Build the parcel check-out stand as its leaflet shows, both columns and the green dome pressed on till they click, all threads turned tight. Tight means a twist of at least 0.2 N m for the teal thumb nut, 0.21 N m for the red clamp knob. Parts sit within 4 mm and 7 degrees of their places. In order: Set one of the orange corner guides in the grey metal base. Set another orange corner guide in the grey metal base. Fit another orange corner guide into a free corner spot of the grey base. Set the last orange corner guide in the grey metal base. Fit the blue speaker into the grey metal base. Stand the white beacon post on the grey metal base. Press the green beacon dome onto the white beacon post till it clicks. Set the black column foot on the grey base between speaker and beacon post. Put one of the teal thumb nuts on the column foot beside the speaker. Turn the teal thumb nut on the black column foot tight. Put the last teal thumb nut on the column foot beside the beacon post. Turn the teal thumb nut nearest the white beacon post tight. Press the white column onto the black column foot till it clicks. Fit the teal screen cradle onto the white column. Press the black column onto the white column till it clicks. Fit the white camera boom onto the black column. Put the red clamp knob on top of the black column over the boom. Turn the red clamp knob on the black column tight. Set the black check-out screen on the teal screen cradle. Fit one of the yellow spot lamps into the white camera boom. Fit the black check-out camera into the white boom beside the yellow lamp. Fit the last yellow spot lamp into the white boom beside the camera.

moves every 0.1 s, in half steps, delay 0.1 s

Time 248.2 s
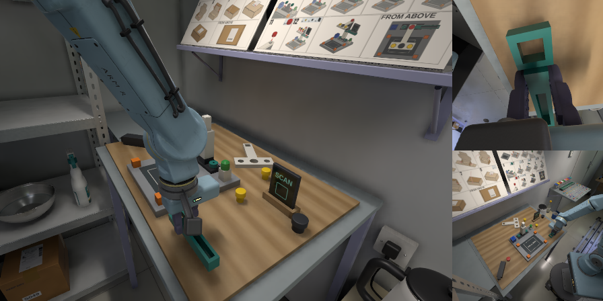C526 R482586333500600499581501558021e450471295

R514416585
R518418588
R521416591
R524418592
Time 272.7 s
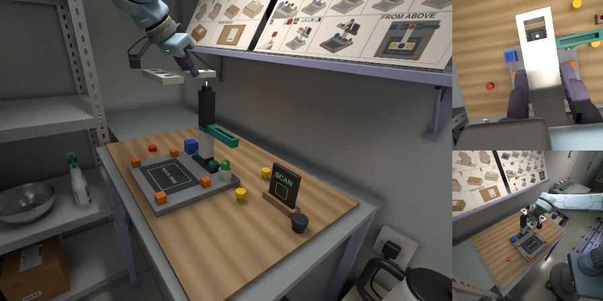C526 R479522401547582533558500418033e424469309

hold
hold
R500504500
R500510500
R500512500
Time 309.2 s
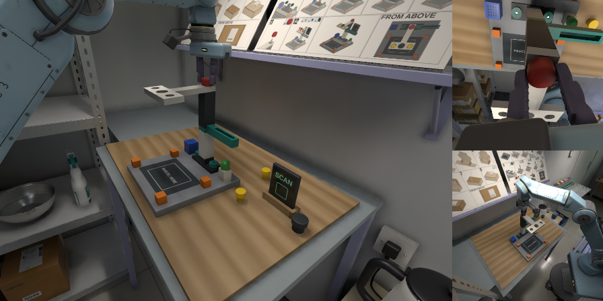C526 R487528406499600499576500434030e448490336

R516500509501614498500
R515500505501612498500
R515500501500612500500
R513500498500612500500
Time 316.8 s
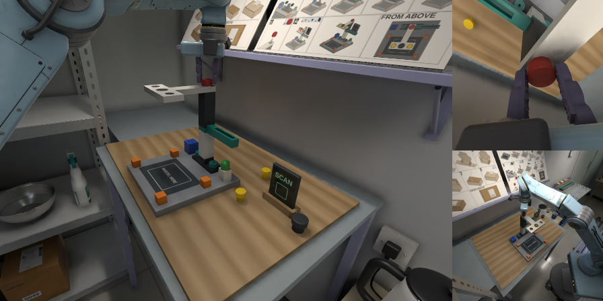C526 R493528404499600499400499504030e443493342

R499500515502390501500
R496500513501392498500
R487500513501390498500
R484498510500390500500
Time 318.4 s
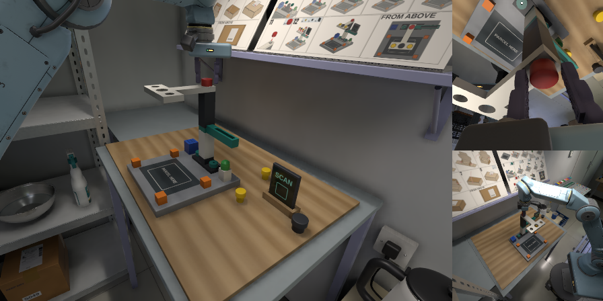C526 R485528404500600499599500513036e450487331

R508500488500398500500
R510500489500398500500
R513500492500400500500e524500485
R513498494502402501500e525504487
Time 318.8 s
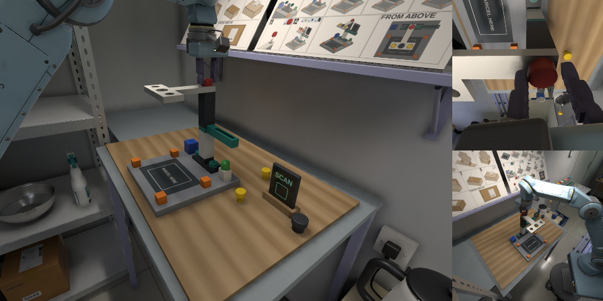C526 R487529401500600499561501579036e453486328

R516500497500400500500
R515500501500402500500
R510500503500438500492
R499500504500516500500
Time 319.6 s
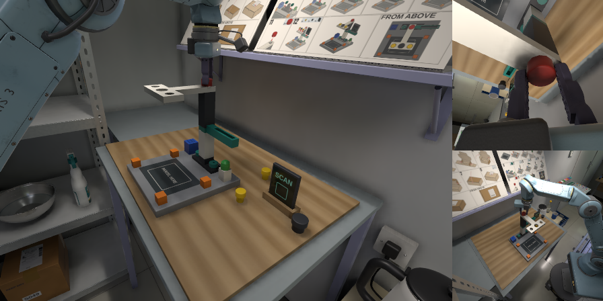C526 R489528400500600499529501596030e455487327

R487500513500606500500
R491500514500606500500
R492500516500608500500
R496500518500608500500
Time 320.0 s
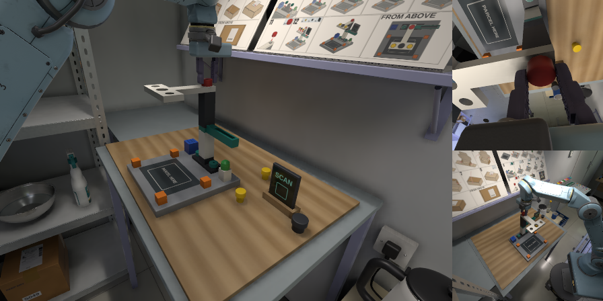C526 R487528402500600499587501549030e451487329

R500500519501608498500
R502500520501608498500
R506500519503610499500
R509500518503610499500
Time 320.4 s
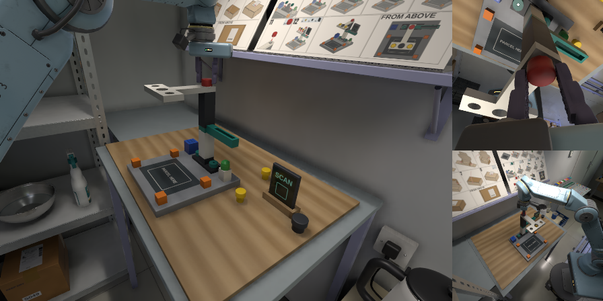C526 R486528404499600498598500480030e449489334

R512500514500614500500
R515500511500614500500
R516500508501614498500
R515500505501614498500
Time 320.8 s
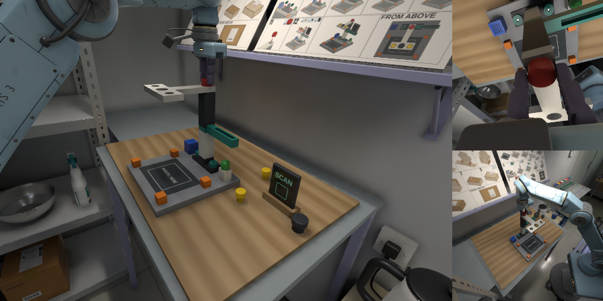C526 R488528407499600499542499409030e448492339

R513500500500612500500
R511500499500610500500e503506505
R509500497500594500500e503502503
R500500500500500500500
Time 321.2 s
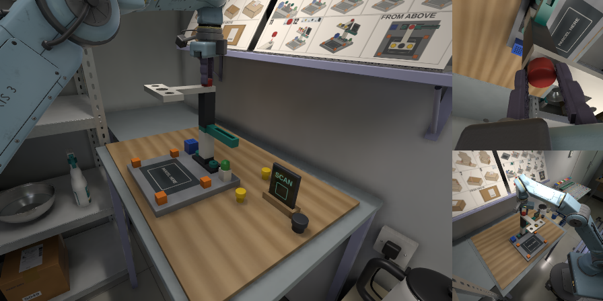C526 R491528407500600499461499408030e447494341

hold
hold
hold
hold
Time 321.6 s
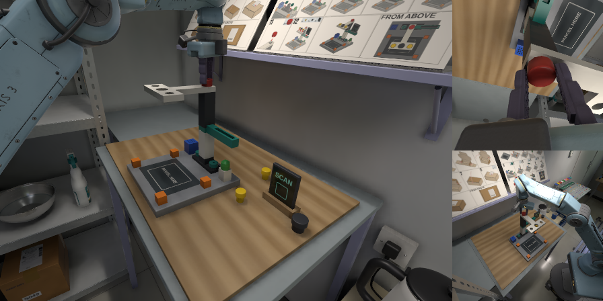C526 R491528407500600499461499408029e448494341

R502500501500500500490
R502500501500500500490
R502500501500498500490
hold
hold
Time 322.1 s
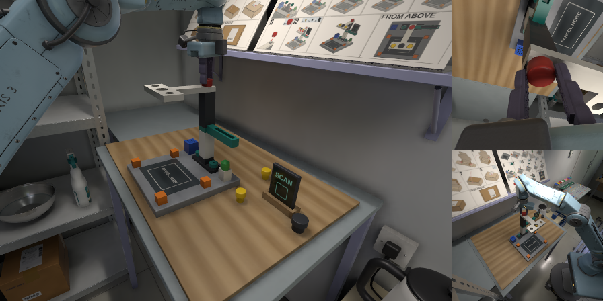C526 R491528407499600499461499408029e448494341

R504500501500504500500
R504502499500510500500
R506502500500514500500
R506502500500514500500
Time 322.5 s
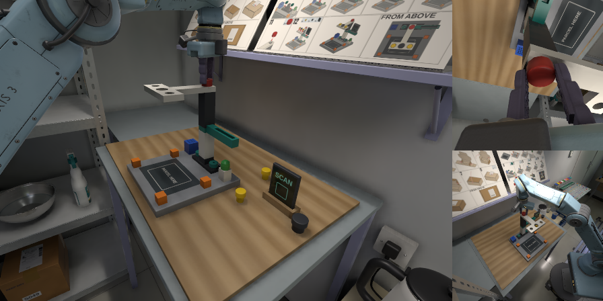C526 R491528407499600499459499409029e448494341

R506502500501514498500
R504502499501514498500
hold
hold
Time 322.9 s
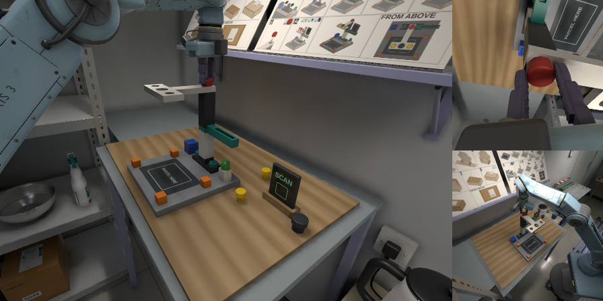C526 R491528407499600499451499413029e447494341

R500500500500500500500
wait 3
R502500501500500500510
hold
hold
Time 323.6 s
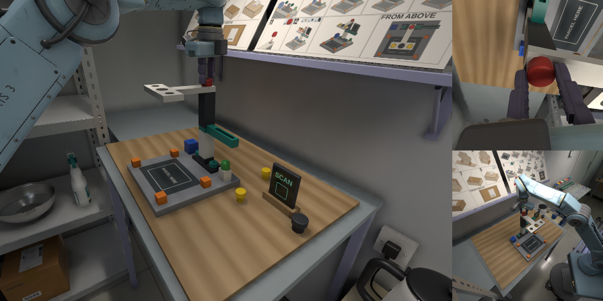C526 R491528407500600499450499413029e447494341

hold
hold
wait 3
R498502499500504500500
hold
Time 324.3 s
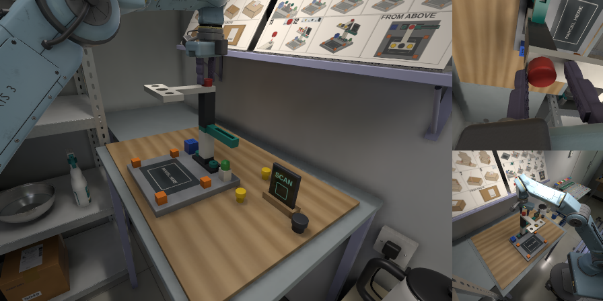C526 R492528407500600499450499413039e447494341

hold
R503502503
R506500506
R506494506
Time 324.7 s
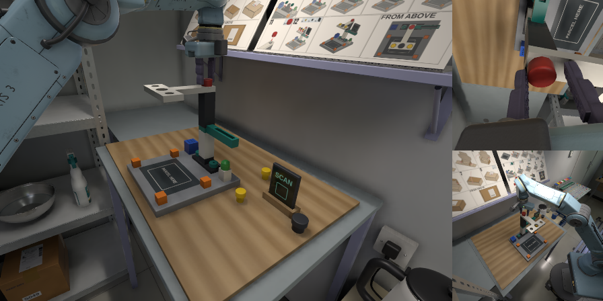C526 R492529407500600499449499414039e447494341

R501486503500498500500
R501476498500496500500
R506470494500492500500
R516472484500478500500
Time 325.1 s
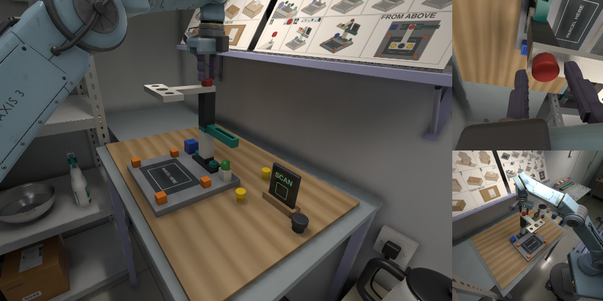C526 R492526408500600499450499414039e449496343

R528484473500462500480
R540500461500442500500
R550516449500426500500
R556528445500418500500
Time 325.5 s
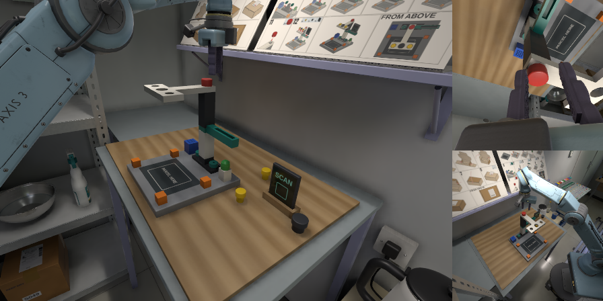C526 R498522403500600499475499403028e453495339

R555534447500416500500
R553540448500414500500
R551542447500414500500
R550544449500414500500
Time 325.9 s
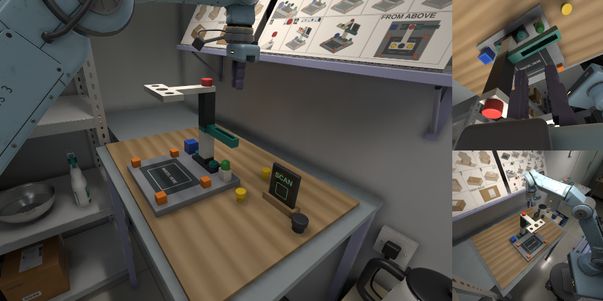C526 R510530391499600499537500407019e457489329

R552548450500414500500
R552548452501416498500
R550550449501414498500
R547550452500416500500
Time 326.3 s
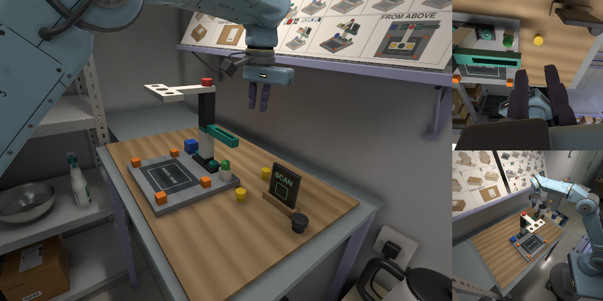C526 R521540380499600500586500448019e464488321

R547554454500416500500
R544558456500416500500
R542558457500418500500
R540552462501424498500
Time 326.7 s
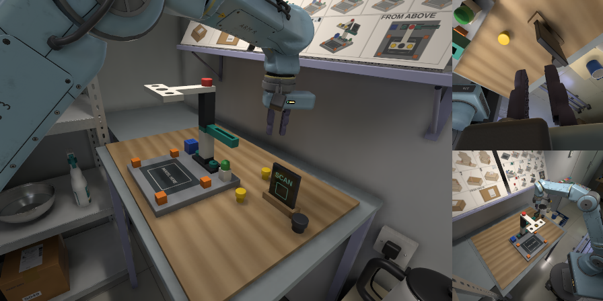C526 R531551369499600500600501509019e471489315

R533544469501436498500
R522532478500454500500
R515520486500472500500
R506508494500488500500
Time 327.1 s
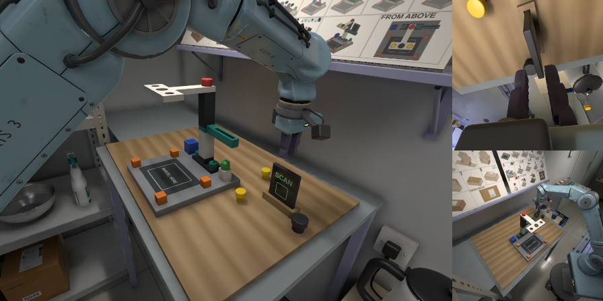C526 R538561362499600500584501554019e478492310

hold
R500500500500500500500
hold
R500504500
R501528503e512508496
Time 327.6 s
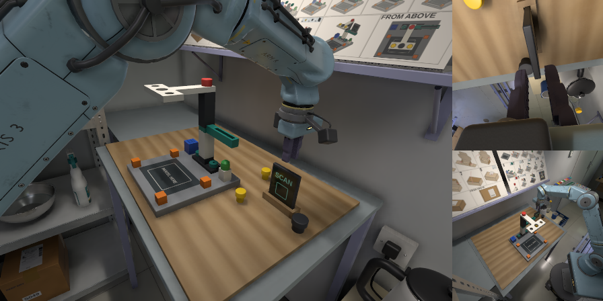C526 R539562361499600500581501559019e479493309

R501552503e517516499
R501560503
R499550504
R501534503
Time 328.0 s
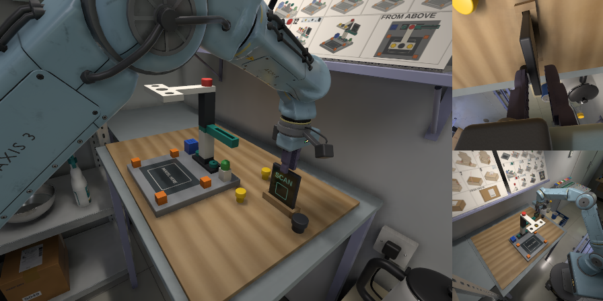C526 R539571362499600500581501559019e481495310

R504520501
R502508501
hold
hold
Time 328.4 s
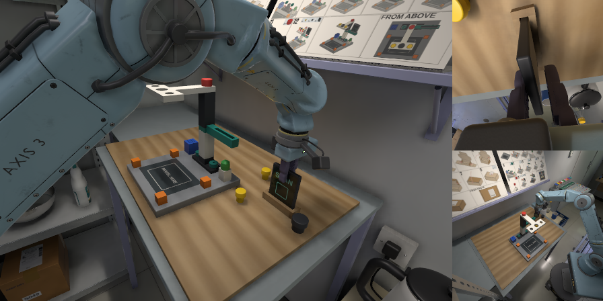C526 R539577362499600500581501558019e483497310

R500500500500500500481
hold
hold
hold
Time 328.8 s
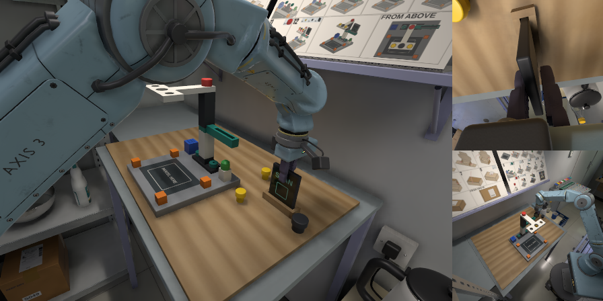C526 R539577362499600500581501558010e483497310

hold
hold
hold
hold
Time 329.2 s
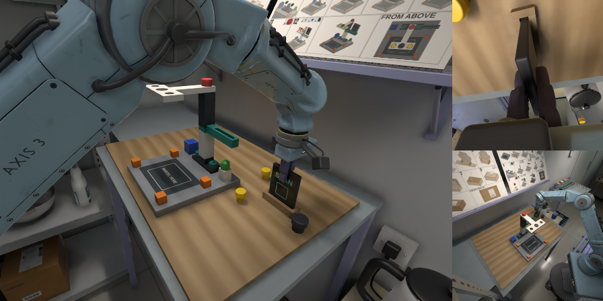C526 R539577362499600500581501558009e483497310

R500494500
R502486501
R502472501
R500458500
R500444500
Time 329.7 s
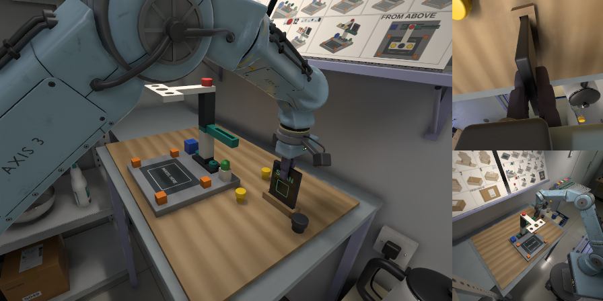C526 R539574362499600499581501558009e482497310

R498438499
R492436506
R482432511
R466428520
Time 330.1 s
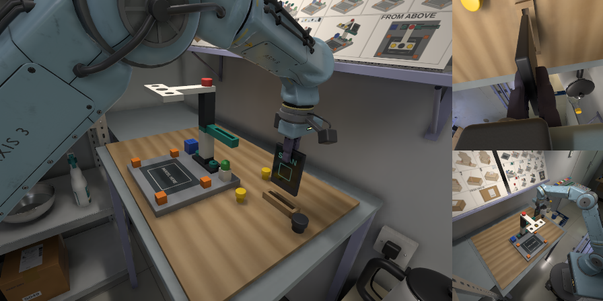C526 R539561363499600500581501558009e479493310

R448424529
R432426541
R421430548
R414442552
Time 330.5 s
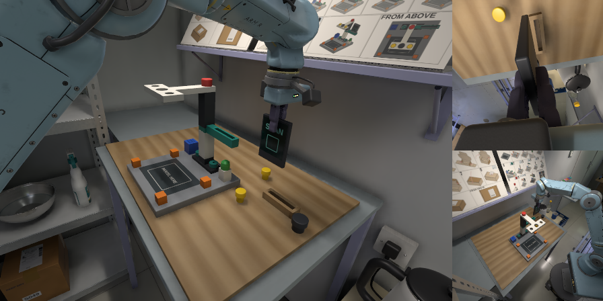C526 R528545369499600500581501558009e471487311

R411454553
R416468550
R426478545
R446488531
